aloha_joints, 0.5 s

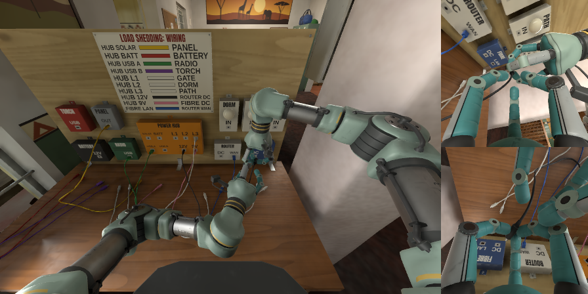R joints 99 27 -91 87 135 -115 31, 547 -133 218, 1 -1 -100, 39 92 0, 9, tips 0 -16 132, 9 7 130, -8 7 130. L joints 52 11 -85 125 0 -101 -68, 492 -108 233, 91 -41 0, 7 16 99, 26, tips 0 21 147, 18 -10 147, -19 -11 147. Torso joints 360. Base. Head 0 36. Camera 114 0 610, 81 0 -59, 0 -100 0
[0.910, 0.183, -1.483, 2.186, -0.006, -1.754, -1.179, 0.19, 0.000, 0.021, 0.147, 0.018, -0.010, 0.147, -0.019, -0.011, 0.147, 1.724, 0.471, -1.584, 1.514, 2.354, -2.005, 0.534, 0.06, 0.000, -0.016, 0.132, 0.009, 0.007, 0.130, -0.008, 0.007, 0.130, 0.360, 0.000, 0.000, 0.000, 0.001, 0.628]

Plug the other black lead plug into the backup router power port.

[0.936, 0.143, -1.488, 2.051, -0.046, -1.676, -1.147, 0.13, 0.000, 0.017, 0.147, 0.015, -0.008, 0.147, -0.015, -0.009, 0.147, 1.724, 0.472, -1.584, 1.514, 2.354, -2.005, 0.534, 0.00, 0.000, -0.010, 0.128, 0.006, 0.003, 0.126, -0.005, 0.002, 0.126, 0.360, 0.000, 0.000, 0.000, 0.002, 0.628]
